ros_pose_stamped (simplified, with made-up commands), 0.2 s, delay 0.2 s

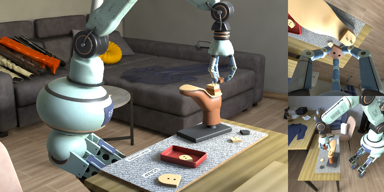R 505 -139 247, 0 0 -100, 65 76 -1, 32, tips 0 -24 146, 22 13 146, -21 12 146. Base. Camera 446 -1724 636, -14 95 -28, 99 14 -1
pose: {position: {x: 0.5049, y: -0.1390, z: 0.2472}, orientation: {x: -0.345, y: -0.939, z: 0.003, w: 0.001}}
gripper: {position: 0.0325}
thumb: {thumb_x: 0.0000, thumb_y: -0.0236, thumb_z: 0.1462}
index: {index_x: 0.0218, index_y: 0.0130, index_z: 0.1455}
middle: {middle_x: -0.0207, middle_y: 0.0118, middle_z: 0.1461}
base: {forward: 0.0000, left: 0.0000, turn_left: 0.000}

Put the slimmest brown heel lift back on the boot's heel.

pose: {position: {x: 0.4838, y: -0.0970, z: 0.2478}, orientation: {x: -0.379, y: -0.925, z: 0.003, w: 0.005}}
gripper: {position: 0.0179}
thumb: {thumb_x: 0.0000, thumb_y: -0.0163, thumb_z: 0.1433}
index: {index_x: 0.0173, index_y: 0.0094, index_z: 0.1435}
middle: {middle_x: -0.0142, middle_y: 0.0053, middle_z: 0.1431}
